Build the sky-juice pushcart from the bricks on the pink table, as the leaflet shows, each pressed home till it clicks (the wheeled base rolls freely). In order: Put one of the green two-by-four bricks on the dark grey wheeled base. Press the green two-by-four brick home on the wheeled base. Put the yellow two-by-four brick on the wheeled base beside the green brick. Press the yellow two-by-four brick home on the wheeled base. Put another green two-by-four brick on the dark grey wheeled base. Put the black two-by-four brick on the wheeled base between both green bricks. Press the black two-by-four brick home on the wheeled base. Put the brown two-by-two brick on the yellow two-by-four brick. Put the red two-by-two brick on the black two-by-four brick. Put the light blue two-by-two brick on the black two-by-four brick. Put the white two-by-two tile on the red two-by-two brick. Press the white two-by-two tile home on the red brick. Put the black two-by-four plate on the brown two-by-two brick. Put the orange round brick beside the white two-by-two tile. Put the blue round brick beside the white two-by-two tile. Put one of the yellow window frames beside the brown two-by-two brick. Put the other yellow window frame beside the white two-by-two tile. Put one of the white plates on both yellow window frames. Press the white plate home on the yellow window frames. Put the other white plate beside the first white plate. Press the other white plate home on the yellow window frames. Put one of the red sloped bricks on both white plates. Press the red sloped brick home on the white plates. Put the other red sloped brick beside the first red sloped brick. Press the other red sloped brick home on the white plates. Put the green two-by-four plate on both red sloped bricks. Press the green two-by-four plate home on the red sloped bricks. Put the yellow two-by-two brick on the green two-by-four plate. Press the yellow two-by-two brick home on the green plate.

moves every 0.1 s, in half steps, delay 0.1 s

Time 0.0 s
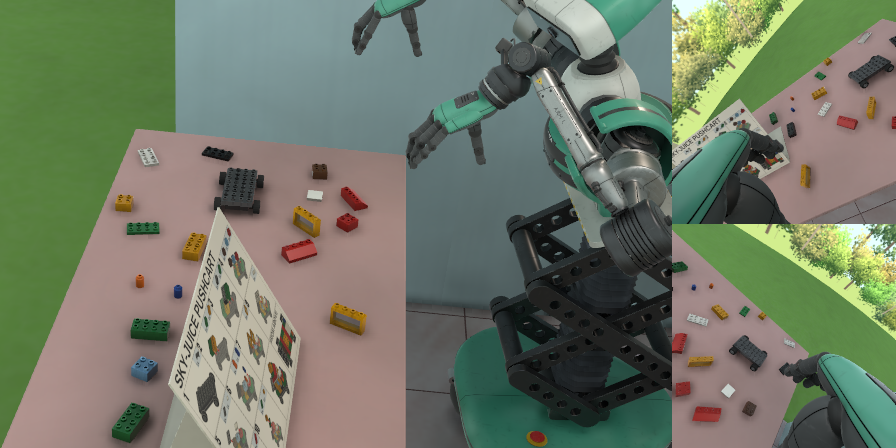C534 R543730739500600500400500496096t515488623i521606624m504606625r487607622l472604602e591712817 L564735644501600500600499505096t515512623i521394624m504394625r488393622l472396602e634731588

hold
B501501501
B504503503
B508507506
B512511510
B516514513
B521517517
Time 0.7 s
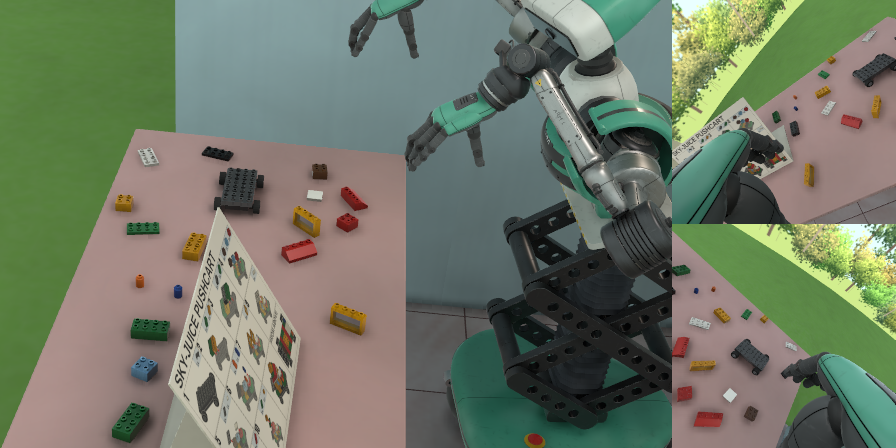C534 R541730735500600499400500494096t515488623i521606624m504606625r487607622l472604602e587712813 L563734640501600500600499507096t515512623i521394624m504394625r488393622l472396602e634730585

B524521519
B527524522
B530527525
B534529528
B536532529
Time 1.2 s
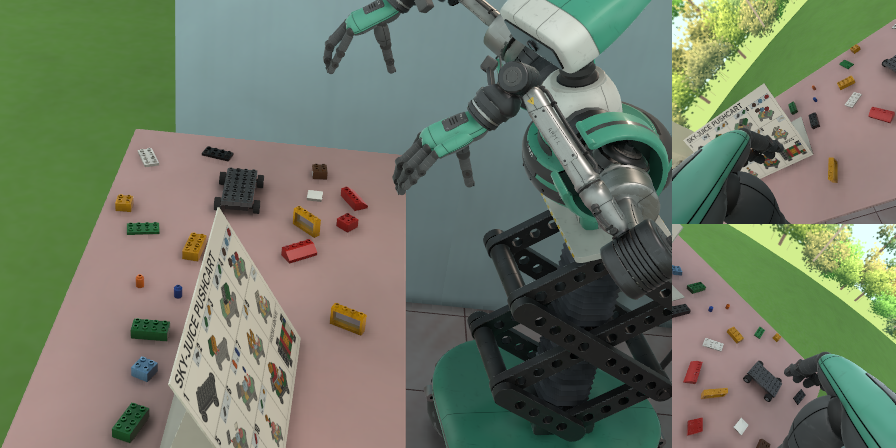C534 R528730715500600499401500487096t515488623i521606624m504606625r487607622l472604602e569712796 L557734621501600500599499514096t515512623i521394624m504394625r488393622l472396602e631731572

R499500499 B538534531
B540536533
B541537535
B542539535
B543539536
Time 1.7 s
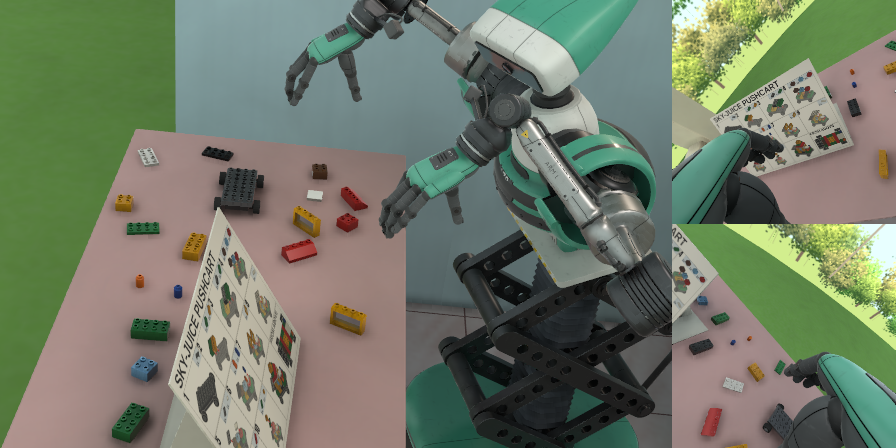C534 R509730677500600500403500475096t515488623i521606624m504606625r487607622l472604602e537712759 L549735588501600500597499526096t515512623i521394624m504394625r488393622l472396602e630731545

B544540536
B544539536
B544539535
B543538535
L501498501 B541537534
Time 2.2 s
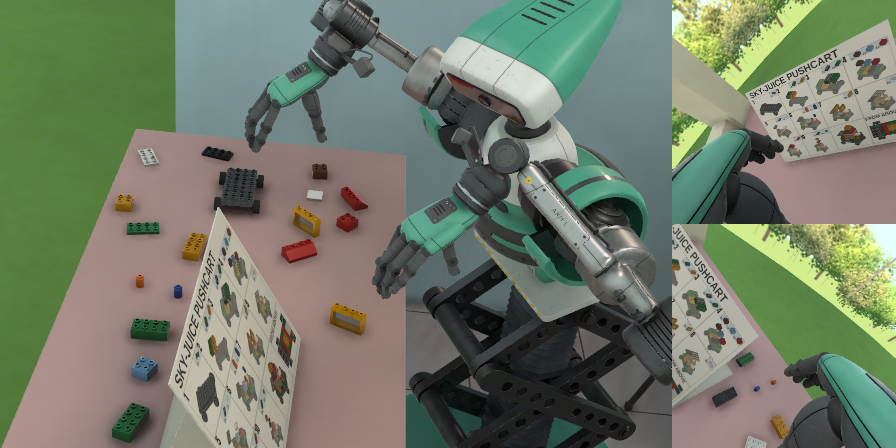C534 R496730640500600500407500464096t515488623i521606624m504606625r487607622l472604602e517712729 L546735556501600501593499537096t515512623i521394624m504394625r488393622l472396602e630731525

B540536533
B538534531
B536532530
B533529527
B530527525
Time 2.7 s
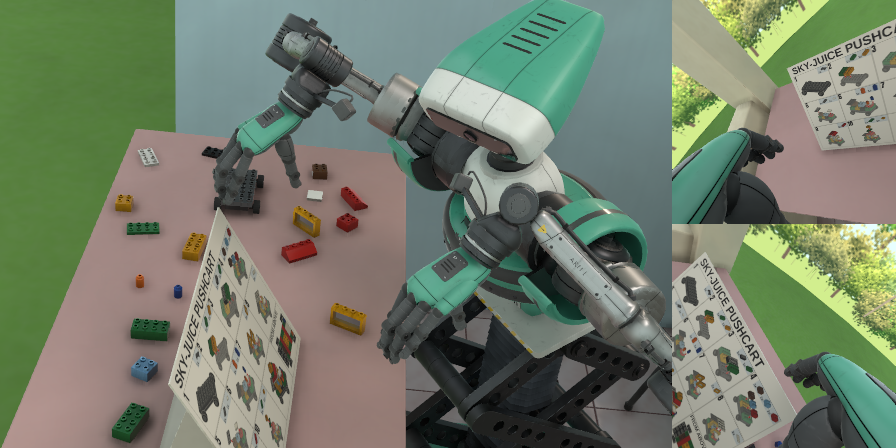C534 R487730602500600500411500454096t515488623i521606624m504606625r487607622l472604602e498712693 L547735524501600501588499547096t515512623i521394624m504394625r488393622l472396602e634731503

B527524522
B524521520
B521517516
B516514513
B512511510
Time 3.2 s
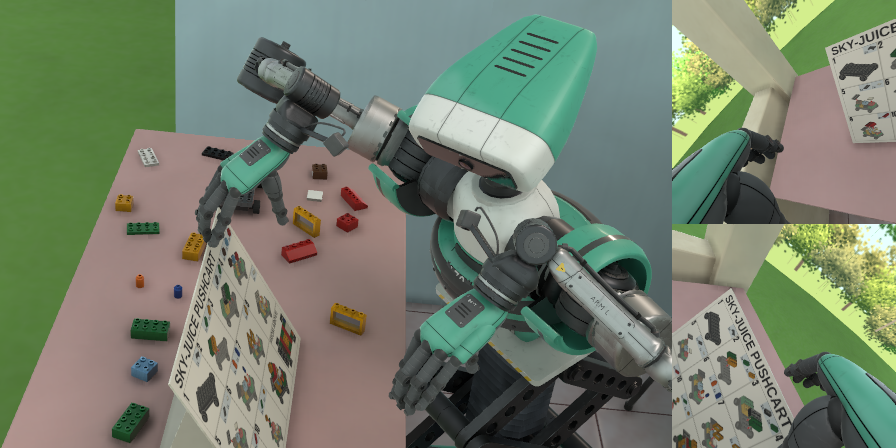C534 R484730576500600500415500447096t515488623i521606624m504606625r487607622l472604602e488712667 L549735503501600501584499554096t515512623i521394624m504394625r488393622l472396602e638731489

B508507507
hold
hold
hold
hold
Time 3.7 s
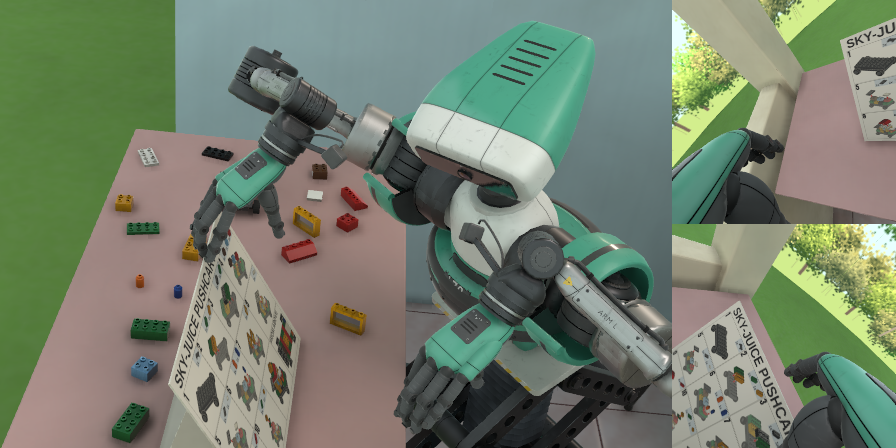C534 R484730569500600500416500445096t515488623i521606624m504606625r487607622l472604602e485712661 L550735497501600501583499555096t515512623i521394624m504394625r488393622l472396602e639731485

hold
hold
hold
hold
hold
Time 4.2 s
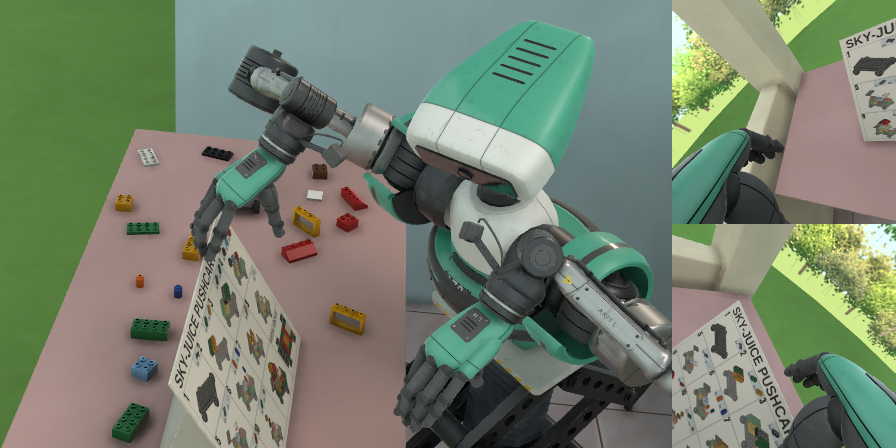C534 R484730569500600500416500445096t515488623i521606624m504606625r487607622l472604602e485712661 L550735498501600501583499555096t515512623i521394624m504394625r488393622l472396602e639731485

Ri499500500m500496500
Ri497500500m500476497r500484501l500495502
Ri496500500m501450480r500456492l502471507
Ri495500500m502446456r502438465l506442491
Rm502467457r503454448l507442463
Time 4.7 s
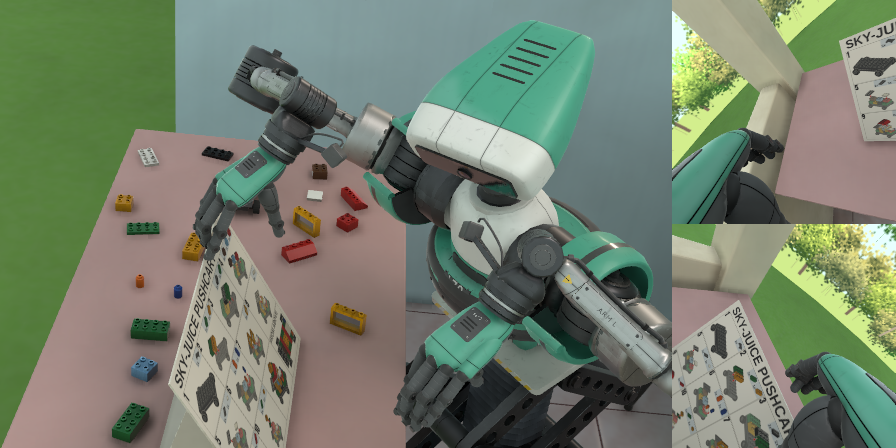C534 R484730569500600500416500445089t515488623i518605624m504578620r487586622l472594606e485712661 L550735498501600501583499555096t515512623i521394624m504394625r488393622l472396602e639731485

Rm501488475r502480458l505469455
Rr501497481l501493468
Rm500499495l500502488
Rr500500498l500500496
Rr500500498l500500498
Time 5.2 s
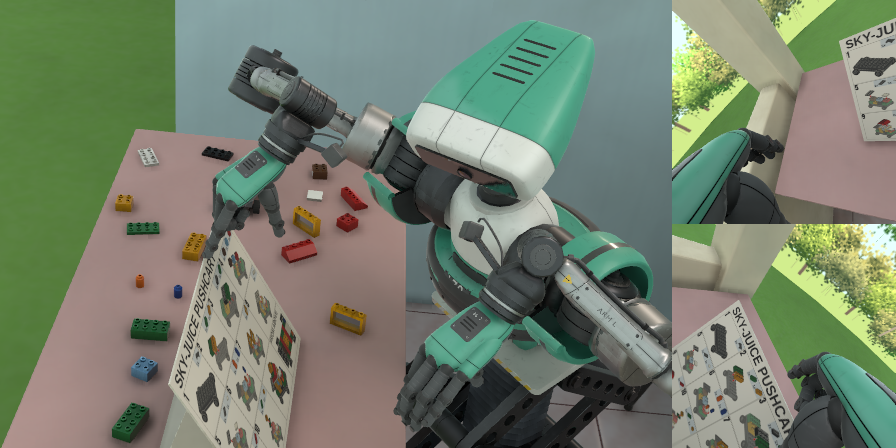C534 R484730569500600500416500445072t515488623i515605624m506544578r490539570l479539562e485712661 L550735498501600501583499555096t515512623i521394624m504394625r488393622l472396602e639731485

Rt500503501i500492502r500501497
R497500506500496500500t500508502i500486502
R491502511501492501500t500511501i500484501
R483504520503486503500t500512501i500488500
R476504527504480502500t500510500i500491500
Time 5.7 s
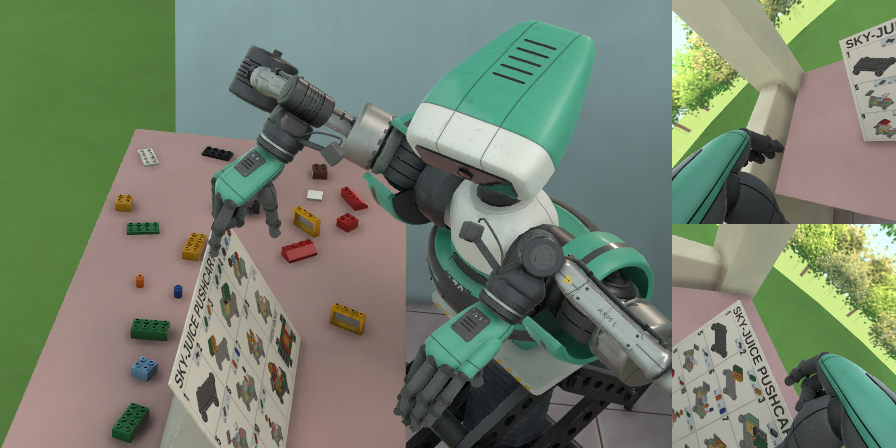C534 R483730570500600500418500443057t515495625i515591626m506544575r490540566l478539560e485713662 L550735498501600501583499555096t515512623i521394624m504394625r488393622l472396602e639731485

R469506537506472503500t500510500i500495500
R464510541505464506500t500506500i500500499
R463514539505462506500t500507500i501491499m500500499r500500499l500500499
R463518536505462506500t500499499i500499500m500500499l501500500
R465522529505462506500t500502500m500499500
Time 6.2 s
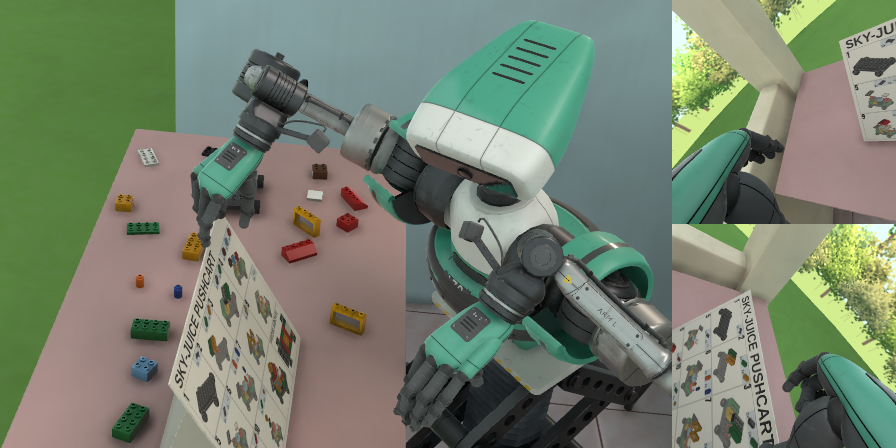C534 R475733579495600504434500425039t515509625i515582625m506544574r490540566l478539560e487720673 L550735498501600501583499555096t515512623i521394624m504394625r488393622l472396602e639731485

R466524525504460507500t500505500i500496500m500499500
R469526520504460507500t500503500i500501500m500500501
R469528517502462509500
R471530513502462509500
R471532510502462509500e508512517
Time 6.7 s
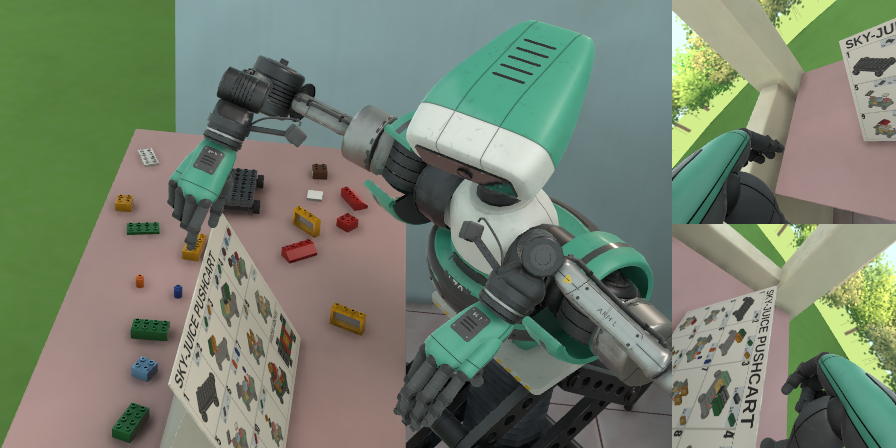C534 R466739585488599505463500407035t515512625i515581625m506543575r490540566l479539560e489727681 L550735498501600501583499555096t515512623i521394624m504394625r488393622l472396602e639731485

R473534506502462509500
R473536503501462507500
R476538500501462507500
R475538499500462508500
R478538496500460508500
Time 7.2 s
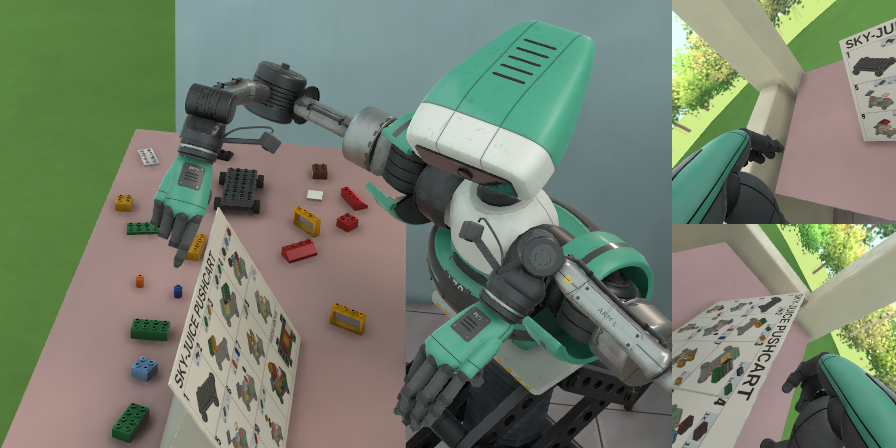C534 R459748586480598501495500400036t515512624i515582625m506544575r490540566l479539560e490731684 L550735498501600501583499555096t515512623i521394624m504394625r488393622l472396602e639731485

R478538493498460510500
R478540490498462510500
R479542489497462508500
R481542485498462507500
R481542482497462508500
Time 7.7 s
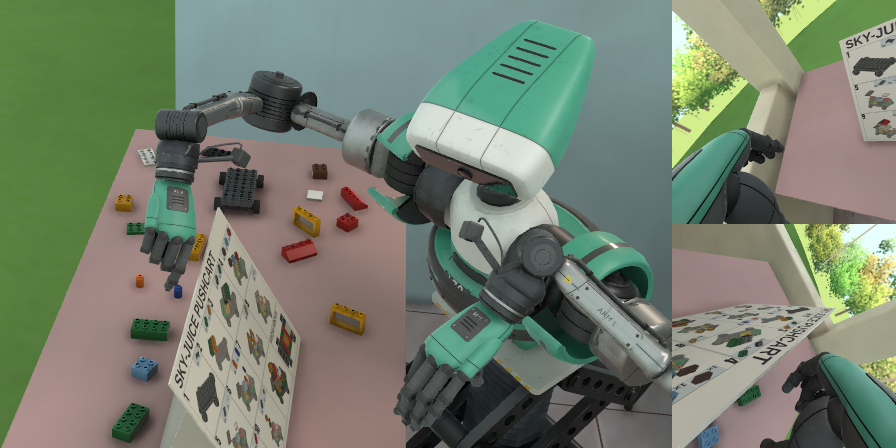C534 R453758584473596492529500404036t515512624i515582625m506544575r490540566l479539560e489735683 L550735498501600501583499555096t515512623i521394624m504394625r488393622l472396602e639731485

R483544478497462508500
R484546477495460507500e486512472
R484548474495460507500e485512468
R485548468494462508500
R486550464493462507500
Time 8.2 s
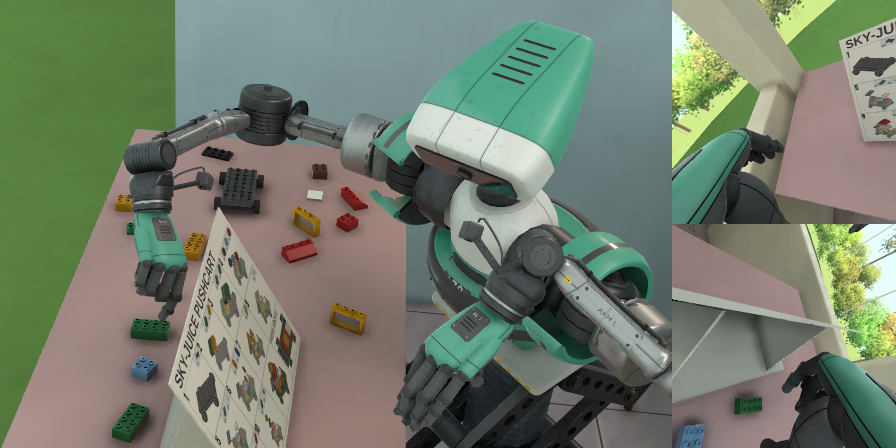C534 R448769578472594479559500419036t515512624i515582625m506544575r490540566l479539560e485738676 L550735498501600501583499555096t515512623i521394624m504394625r488393622l472396602e638731485

R489552461494462505500
R489554458494462505500
R491558451493462507500
R491562449493462507500
R494566446493462504500
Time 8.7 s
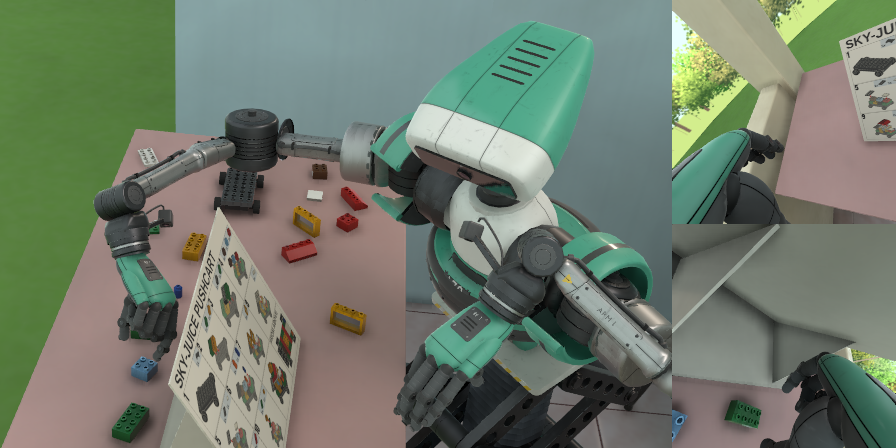C534 R445783567477591465582500443036t515512624i515582625m506544575r490540566l479539560e481745662 L550735498501600501583499555096t515512623i521394624m504394625r488393622l472396602e638731485

R495564453494468503500e495522426
R498556462494476503500e499518439
R498542477497484503500e502512460
R501528489e502512479
R500514497499498501500e502506493
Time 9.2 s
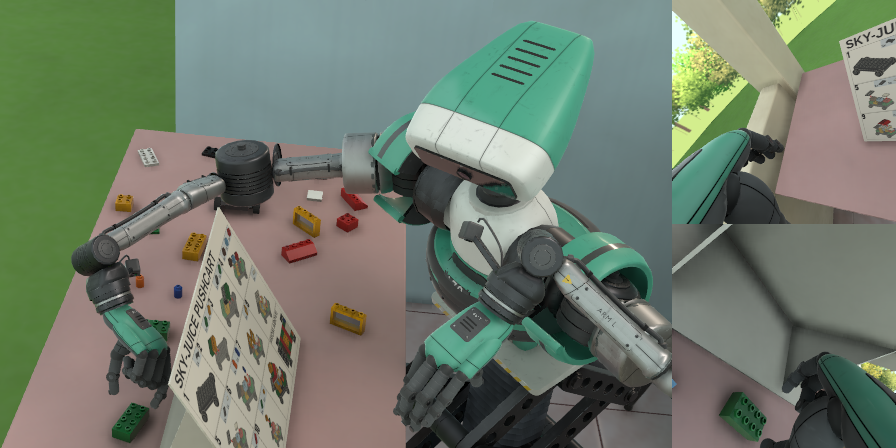C534 R444798556485588456594499466036t515512624i515582625m506544575r490540566l479539560e480751646 L550735498501600501583499555096t515512623i521394624m504394625r488393622l472396602e638731485

R500508500
hold
hold
hold
hold
hold
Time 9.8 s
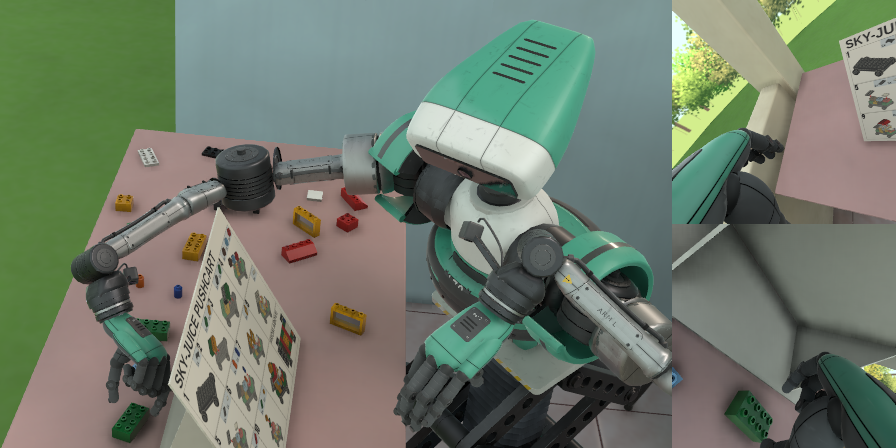C534 R444800556484588455594500466036t515512624i515582625m506544575r490540566l479539560e480752645 L550735498501600501583499555096t515512623i521394624m504394625r488393622l472396602e639730485

hold
hold
R500498500
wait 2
R497512503t500504500i500495500
R493528504501502501500
R493538504t500504500i500495500
R493536504t500504500i500495500
R497530503t500504500i500495500
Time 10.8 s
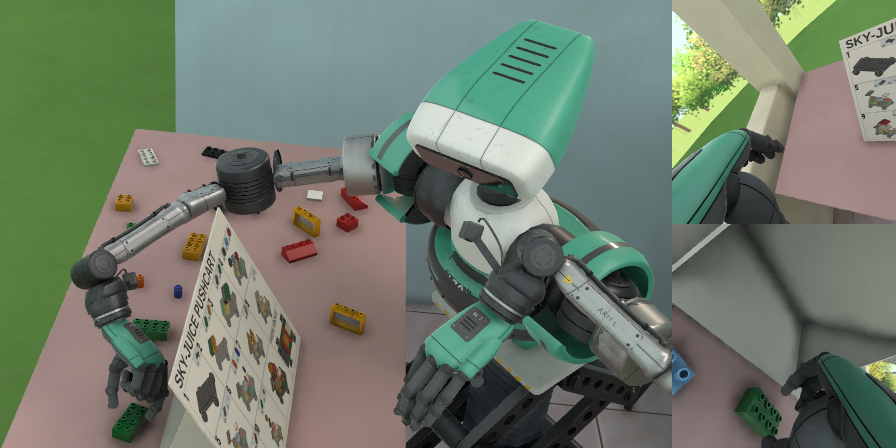C534 R443804556484588456594500466030t515515624i515577625m506544575r490540566l479539560e481753644 L550735498501600501583499555096t515512623i521394624m504394625r488393622l472396602e639730485

R499520501t500504500i500495500
R500510500t500504500i500496500
Rt500504500i500496500
Rt500504500i500496500
Rt499504500i499496500
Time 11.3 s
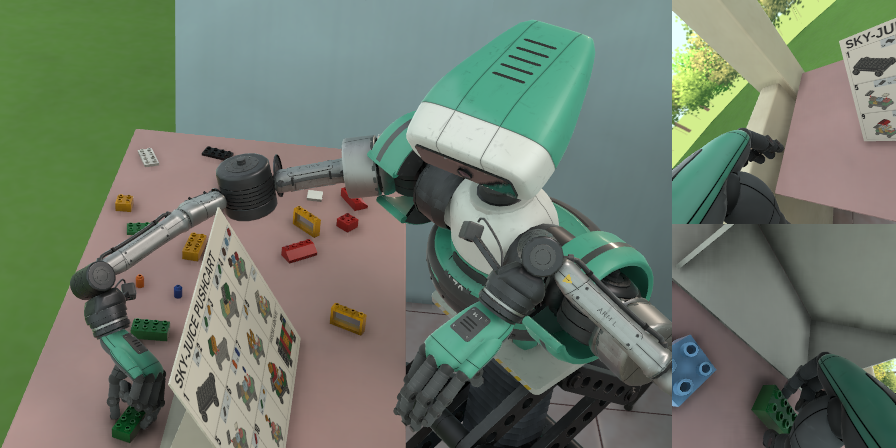C534 R443809557484588456594500466021t515521624i516571625m506544575r490540566l479539560e481755643 L550735498501600501583499555096t515512623i521394624m504394625r488393622l472396602e639730485

Rt499505500i499495500
Rt500502500i500498500
Rt501505499i501495499m500500499l500500499
R501494501t501510497i502490497m500500497r500500497l500500498
R501486501t501514496i502486496l500500497
R501470501500502500500m500500497r500500497
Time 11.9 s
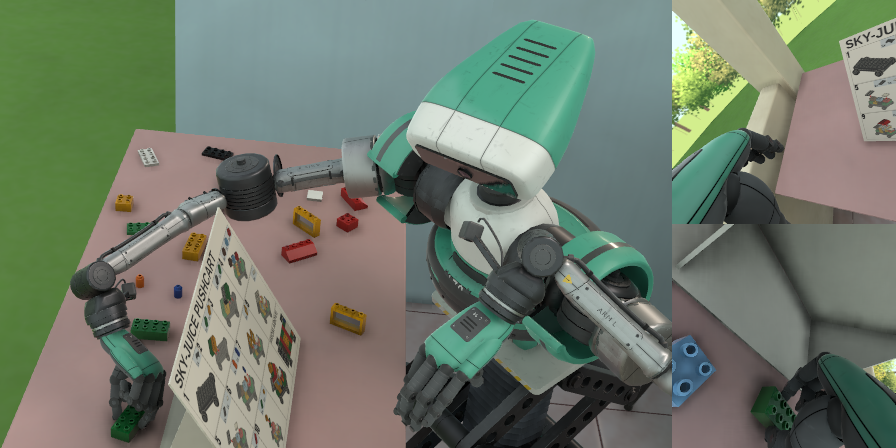C534 R443809557484588456594500466016t515525624i516567625m506544573r490540565l479539559e481755643 L550735498501600501583499555096t515512623i521394624m504394625r488393622l472396602e639730485

R501456501t501514497i501486496m500500497r500500497l501501497
R505450509500506500500m500500497r500500497
R509454516500512500500m500500497r500500497l501501498e497478544
R516462529500520500500m500500497r500500497l500500498
R521466541500528500500
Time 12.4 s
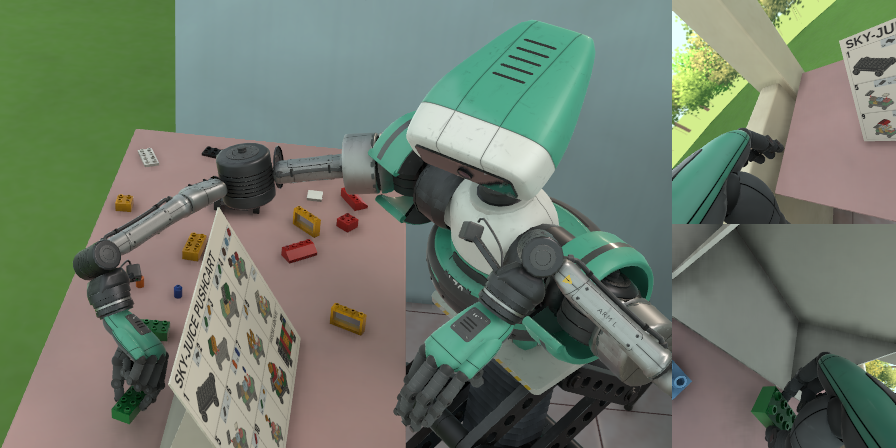C534 R444798559481588457592501460015t515525624i515566625m506544568r490540560l479540554e480750653 L550735498501600501583499555096t515512623i521394624m504394625r488393622l472396602e639730485

R525472545500530500500m500500497r500501498l500500498
R522478539500526500500
R517486528500518497500m500500497r499501498l500501499
R511492517500512497500
R507496510500508500500
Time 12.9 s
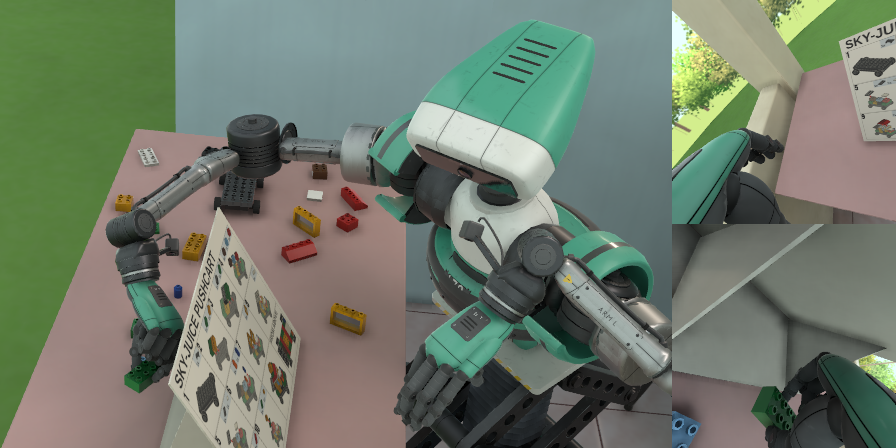C534 R448793568472588462582501442015t515525624i515567625m506544564r490541557l479540552e483748667 L550734498501600501583499555096t515512623i521394624m504394625r488393622l472396602e639730485

Rm500501499r500502499l500501499
R500498503500500500500
R500500500
hold
hold
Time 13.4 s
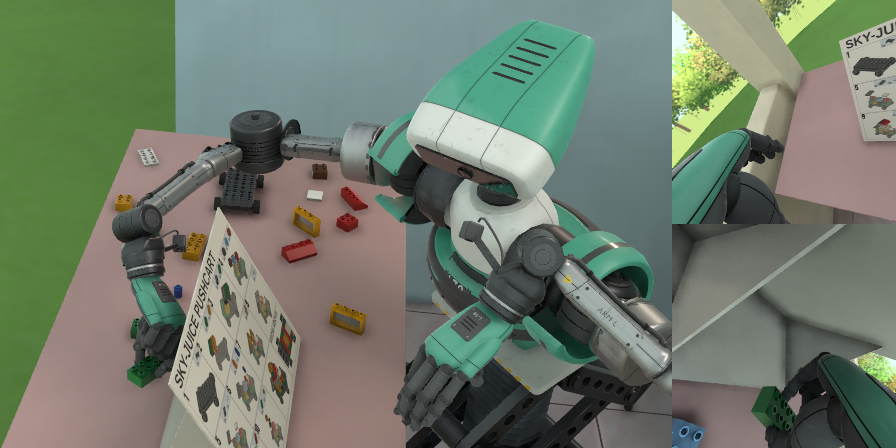C534 R449792569471589463580501440015t515525624i515567625m506545563r490543556l478542551e484748670 L550735498501600501583499555096t515512623i521394624m504394625r488393622l472396602e639730485

hold
B500500498
B500500491
B500500481
B501500470
B501500460
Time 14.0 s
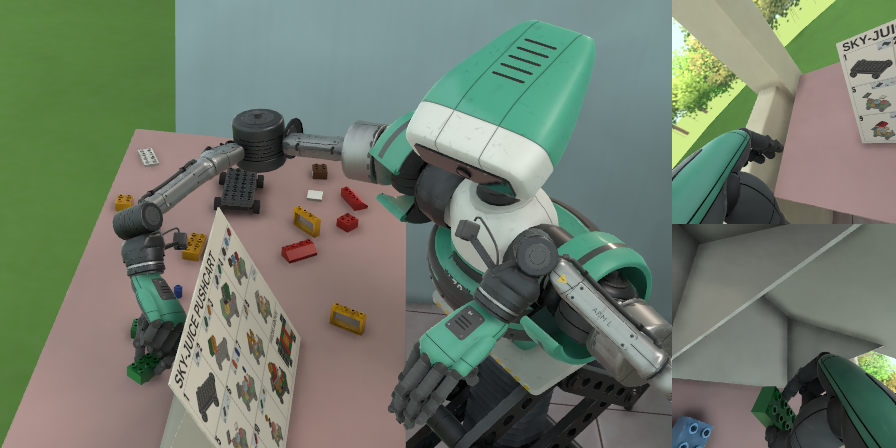C534 R448793573471589464578501438015t515525624i515567625m506545563r490543556l478542551e485748672 L547735499501600501585499553096t515512623i521394624m504394625r488393622l472396602e636730484

B502500450
B501500441
B502501433
B502501427
B502500422
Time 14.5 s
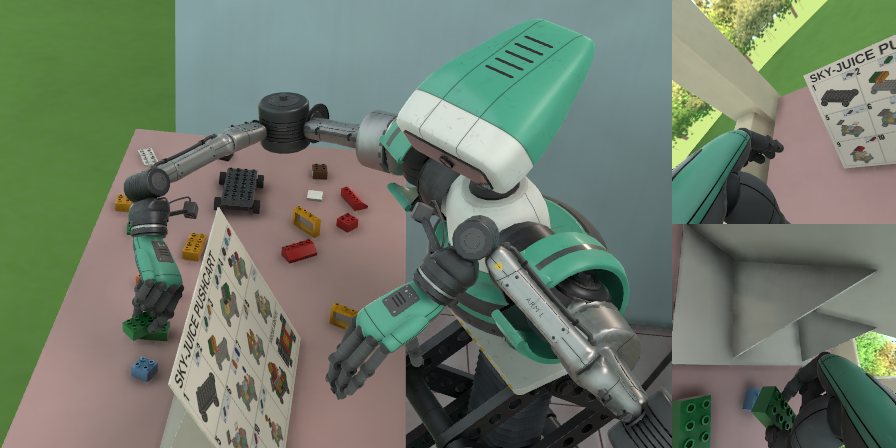C534 R443793604464589471564501423015t515525624i515566625m506545563r490543556l478542551e501748697 L525735512501600501594499535096t515512623i521394624m504394625r488393622l472396602e605730479

B502500418
B502500414
B502500412
B502500413
B502500415
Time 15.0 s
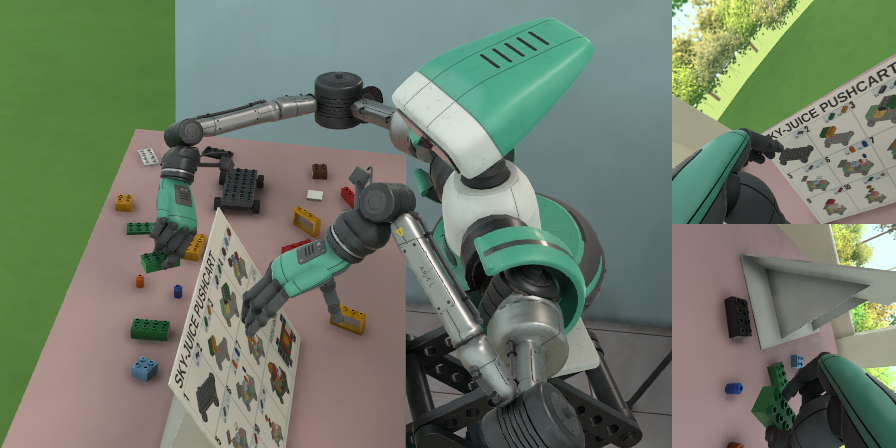C534 R445793645458589481541501409015t515525624i515566625m506545563r490543556l478542551e524748717 L500735535501600500600499509096t515512623i521394624m504394625r488393622l472396602e572730481

B502501417
B502500421
B502500426
B502500433
B501501440
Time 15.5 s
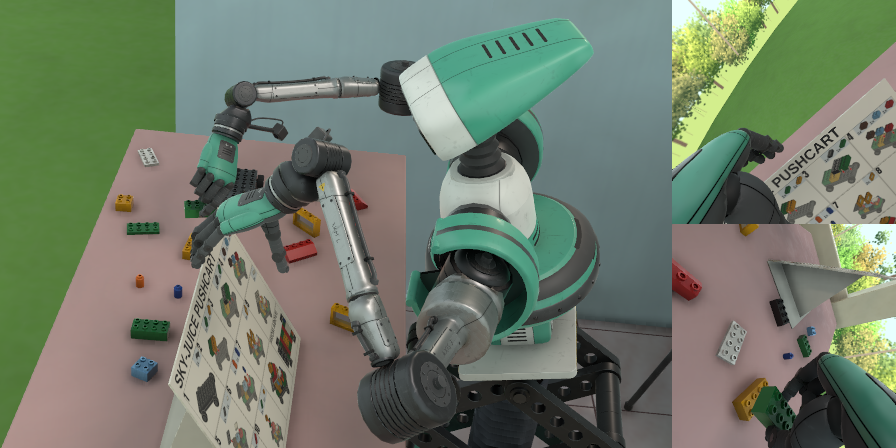C534 R460793687454589494514501401015t515525624i515566625m506545563r490543556l478542551e556748734 L482735565501600500598499481096t515512623i521394624m504394625r488393622l472396602e536730494

B501500449
B501500459
B501500469
B501500479
B500500490
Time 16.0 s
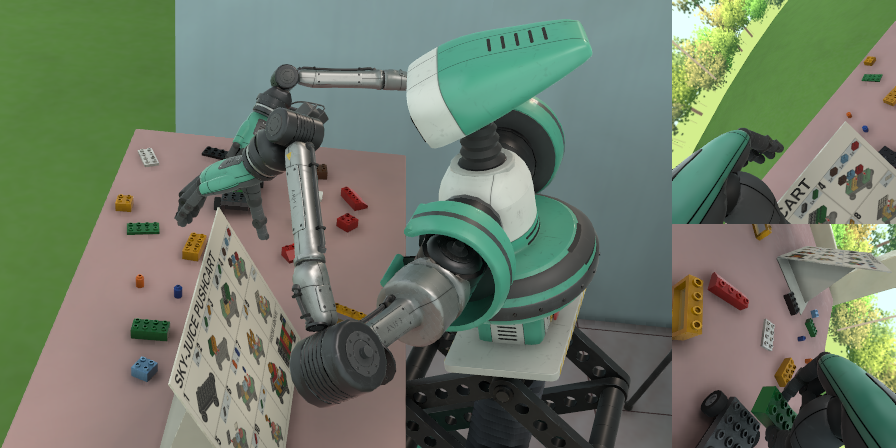C534 R475793709453589502497500400015t515525624i515566625m506545563r490543556l478542551e577748739 L476735586501600500593499464096t515512623i521394624m504394625r488393622l472396602e517730506

Rt500514496
hold
hold
hold
hold
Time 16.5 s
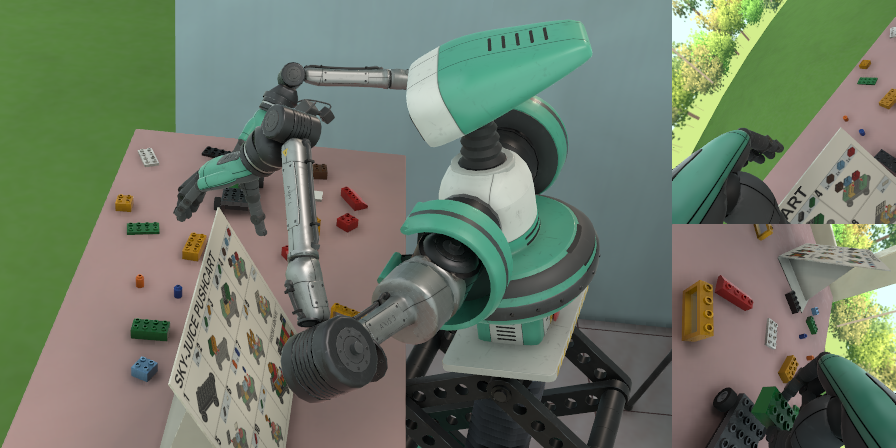C534 R477793711454589503496501400015t514525624i515567625m506545563r490543556l478542551e579748740 L475735587501600500593499463096t515512623i521394624m504394625r488393622l472396602e515730507

hold
hold
R493500501499500501500
R486506505496500501500
R488516505
R496526501
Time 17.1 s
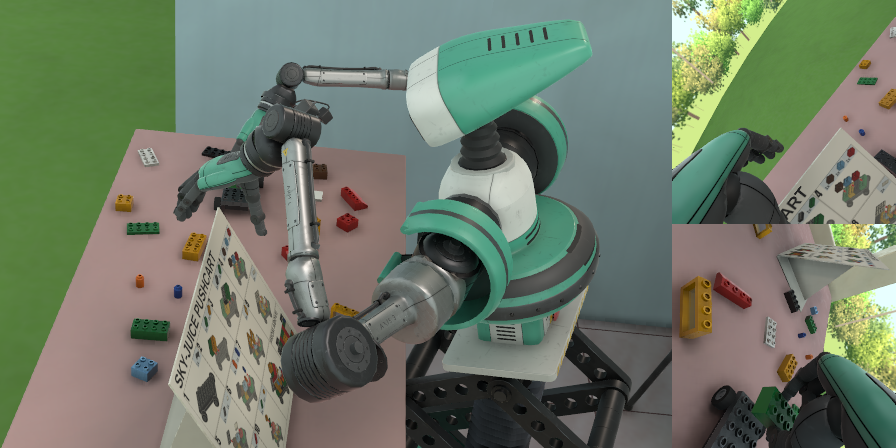C534 R475793712453588502496499400015t514525624i515567625m506545563r490543556l478542551e578749739 L475735588501600500593499463096t515512623i521394624m504394625r488393622l472396602e515730507

R500530500
R501530499
R500522500
R500514500
hold
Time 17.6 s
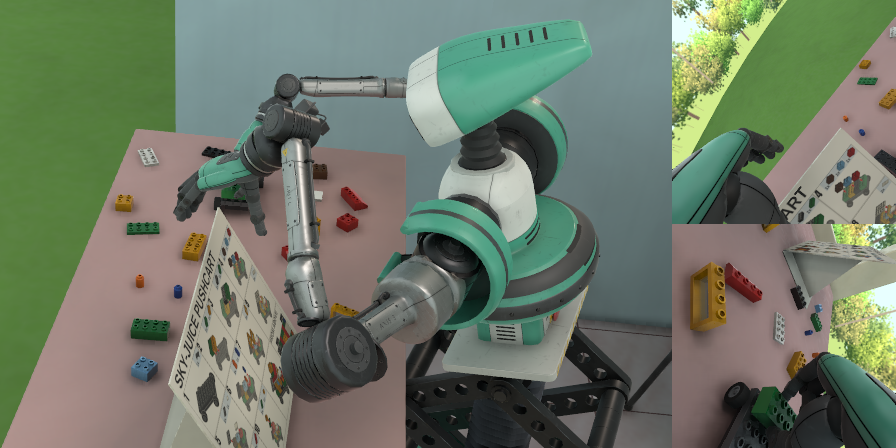C534 R474800712453588501496499400015t514525624i515567625m506545563r490543556l478542551e577751739 L475735588501600500593499463096t515512623i521394624m504394625r488393622l472396602e515730507

hold
hold
hold
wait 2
R500502500
hold
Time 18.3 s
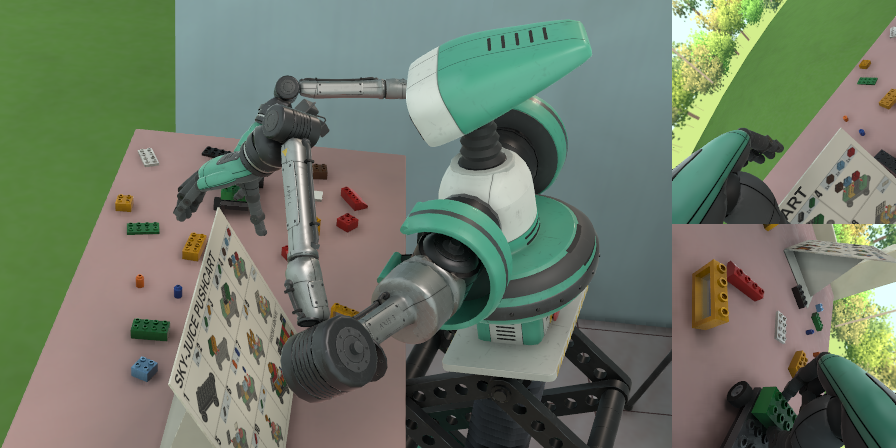C534 R474801712453588501496499400015t514525624i515567625m506545563r490543556l478542551e577752739 L475735588501600500593499463096t515512623i521394624m504394625r488393622l472396602e515730507

hold
hold
R500516500t502517496i503482495
R501532499t504528491i505472489m500500501r500500501l500500501
R503542500t505533488i506467486
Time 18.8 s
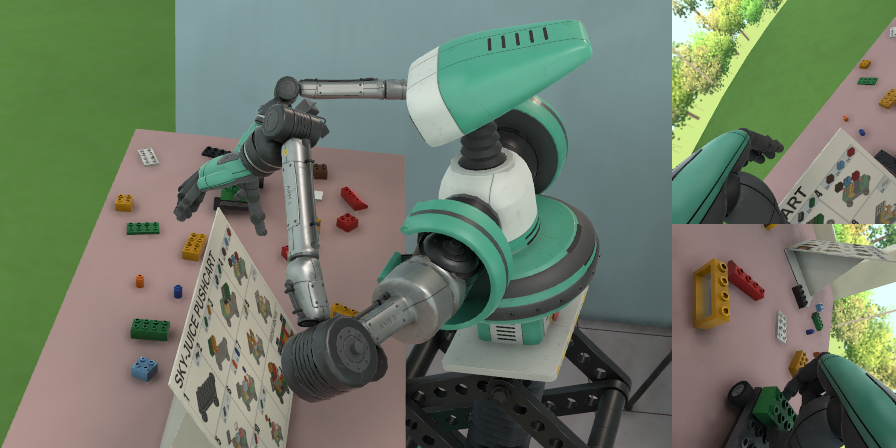C534 R474801712453588501495499400015t514526624i515566625m506545563r490543556l478542551e577752739 L475734587501600500593499463096t515512623i521394624m504394625r488393622l472396602e515730507

R501548501t506534487i506467485
R498546504r500500499
R498548504t507533488m500500499l501500499
hold
R498542504
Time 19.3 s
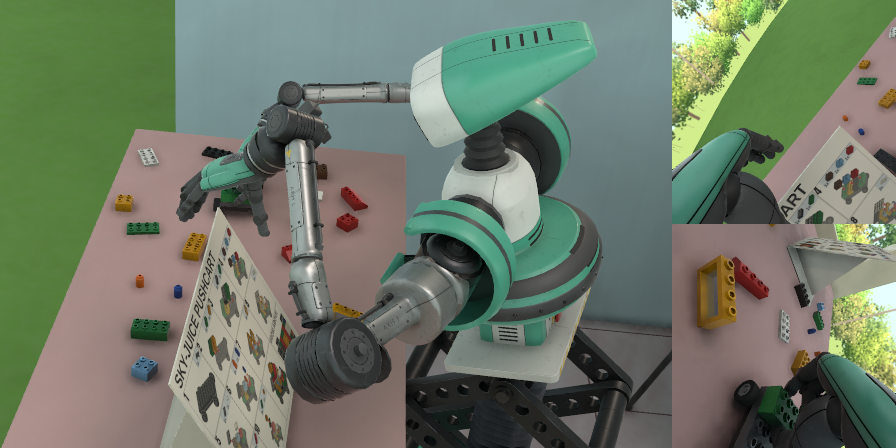C534 R475803711451587502494499400013t511528623i515568625m506545563r490543556l478542551e578753738 L476734587501600500593500463096t515512623i521394624m504394625r488393622l472396602e515730507

R498524504
R497506503e492492500
R497502503
hold
hold
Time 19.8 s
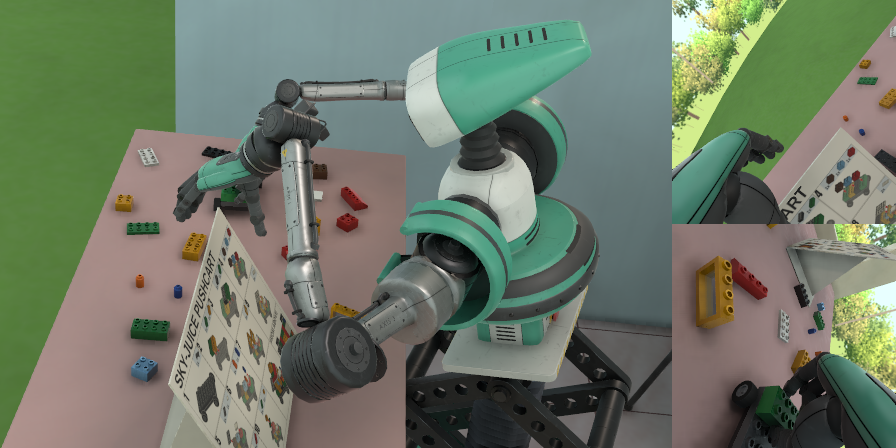C534 R474802712453588501495499400013t512528623i516567625m506545563r490543556l478542551e577752739 L475735588501600500593499463096t515512623i521394624m504394625r488393622l472396602e515731507

hold
hold
R500506500
Rt505530489i504467487
R500504500t503515496i502483495
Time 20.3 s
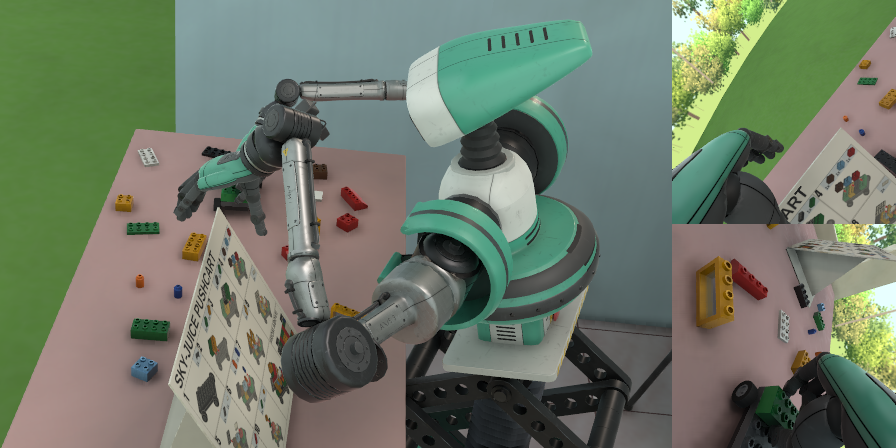C534 R475802712453588501495499400013t512528623i516567625m506545563r490543556l478542551e577752739 L475734588501600500593499463096t515512623i521394624m504394625r488393622l472396602e515730508

Rt501500500i499500500
Rt501499500i499501500
Rt501499500i500502500
R500502500t501499500i500502500
R500500500t501497500i500503500
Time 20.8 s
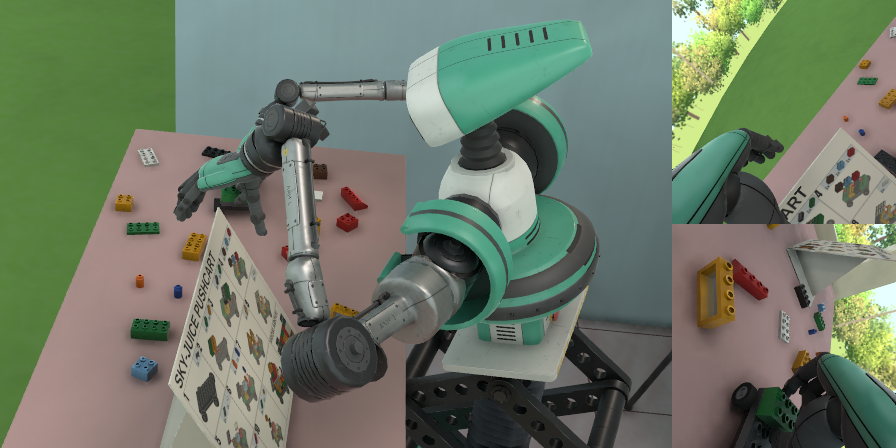C534 R475803712453588501496499400017t511525623i516570626m506545563r490543556l478542551e577752739 L475734588501600500593499463096t515512623i521394624m504394625r488393622l472396602e515730508

R500496500t503489500i500509500m500499505r500498503l500498502
R500488500t504482501i499514500m500499506r500498506l500498505
R500472500t505476500i499517500m500500506r500498506l500499504
R500456500t503480500i499516500m500500506r500500503l500501504
R495456507505500493500t501491500i500509500m500500505r500500502l501500504
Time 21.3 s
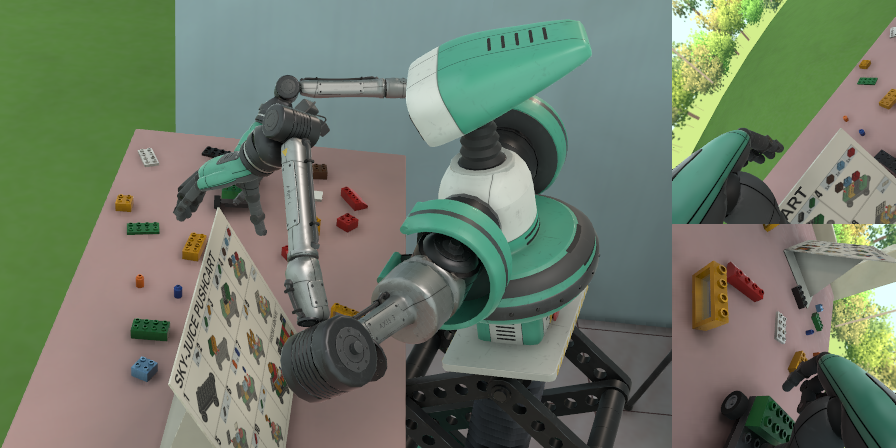C534 R475799712453588501496499400047t515504624i515587626m506544569r490540562l478540555e577751739 L475734588501600500593499463096t515512623i521394624m504394625r488393622l472396602e515730508

R491472517512500478500t499499500m500500504r500500502l501499504
R486486523517502468500t499503500r500499503
R485490525519502464500r500500502
R483490526519504464500r500500502
R483490526519504464500
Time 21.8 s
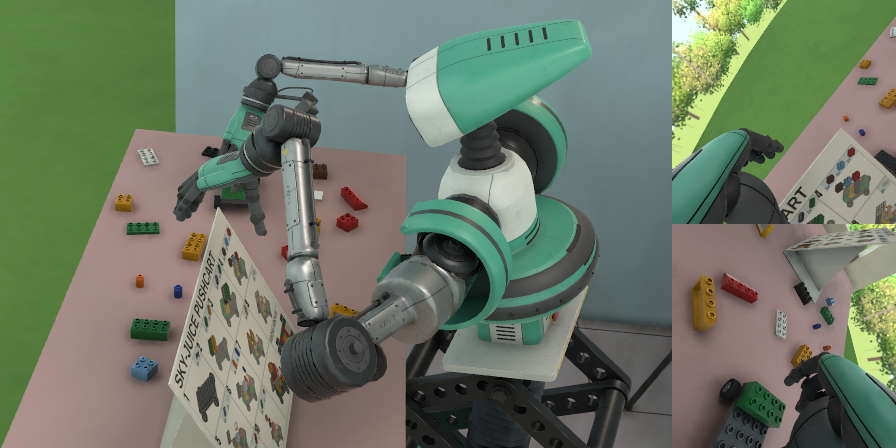C534 R473794717473596511496511401053t515501624i515593626m506544574r490540565l479539559e567746736 L475735588501600500593499463096t515512623i521394624m504394625r488393622l472396602e515730508

R483492526520504466500
R482492525520502466500
R486494518515502472500
R494496508
hold
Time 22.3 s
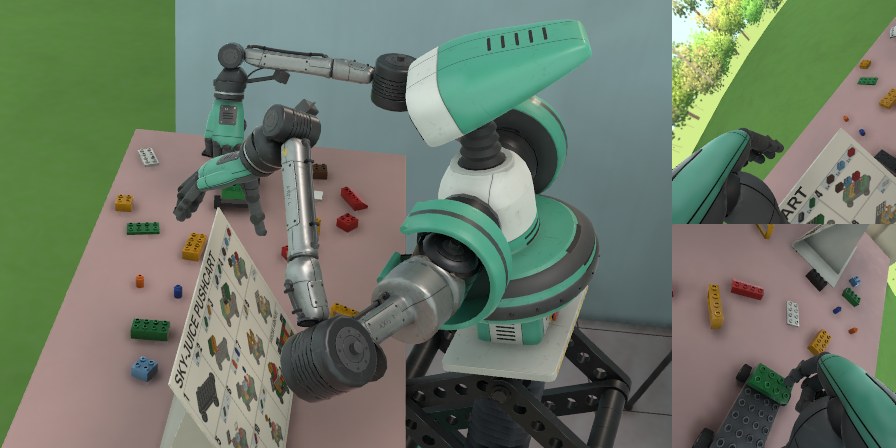C534 R470792723500597525498525403053t515501624i515593626m506544574r490540566l479539559e548741723 L475735588501600500593499463096t515512623i521394624m504394625r488393622l472396602e515730508

hold
hold
hold
hold
hold
hold
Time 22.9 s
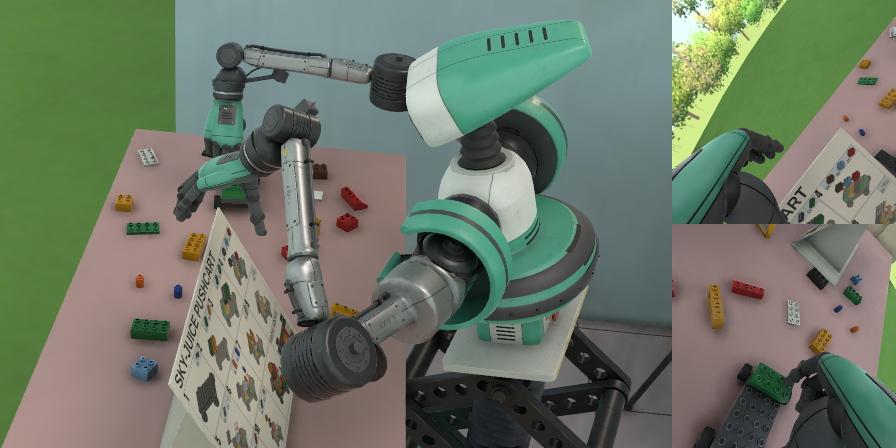C534 R470792723500597526498526403053t515501624i515593626m506544574r490540566l479539559e548740723 L475735588501600500593499463096t515512623i521394624m504394625r488393622l472396602e515730507

hold
R497504508500492500500
R495508515500488500500
R495510513500490500500
R497510506
R500518503
R501526504
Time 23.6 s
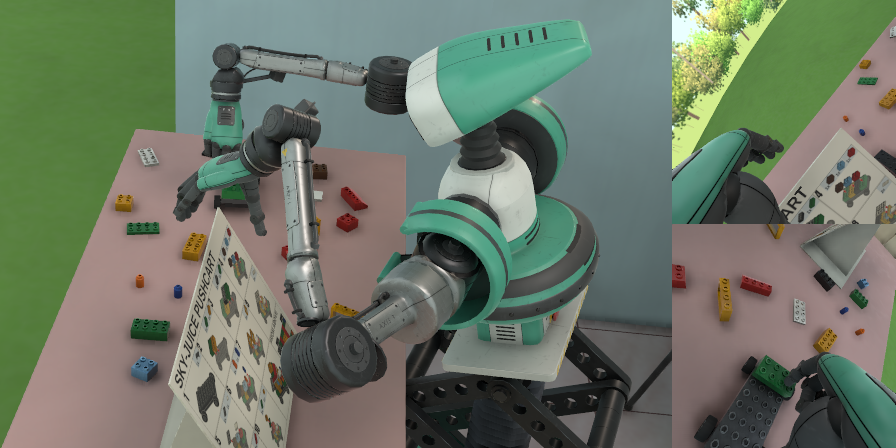C534 R469794725499597526504526403053t515501624i515593626m506544574r490540566l479539559e545741720 L475735588501600500593499463096t515512623i521394624m504394625r488393622l472396602e515730507

R500532506
R500540508
R500540508
R499540511
R498540510i501505499
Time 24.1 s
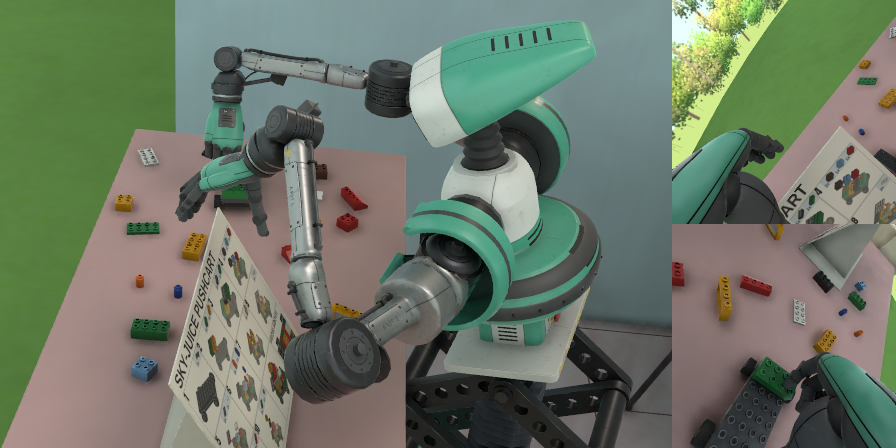C534 R469795725497597522504522403051t515501624i514590626m506544574r490540566l479539559e544742719 L476734587501600500593500463096t515512623i521394624m504394625r488393622l472396602e515730507

R498538510
R498524507i501506499e507498507
R500508506i501506500e509490510
R498492504
R499480501i502503501
